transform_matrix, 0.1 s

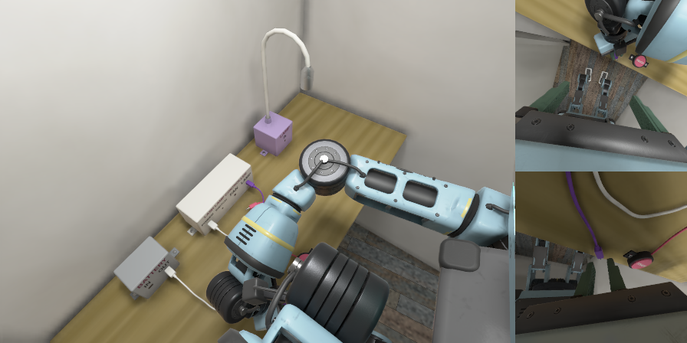R 384 -59 862, -45 -33 -83, 60 -80 -1, 23. L 323 -9 1103, 0 0 -100, 0 -100 0, 110. Base. Camera 344 60 1582, 32 -49 -81, -89 -44 -8
right matrix: 0.659 0.599 -0.455 0.384 0.500 -0.801 -0.329 -0.059 -0.561 -0.011 -0.828 0.862; gripper: 0.023
left matrix: 1.000 0.000 0.000 0.323 0.000 -1.000 0.000 -0.009 0.000 0.000 -1.000 1.103; gripper: 0.110
base: 0.000 0.000 0.000

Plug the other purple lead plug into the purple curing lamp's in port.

right matrix: 0.664 0.599 -0.448 0.383 0.503 -0.801 -0.324 -0.060 -0.553 -0.010 -0.833 0.847
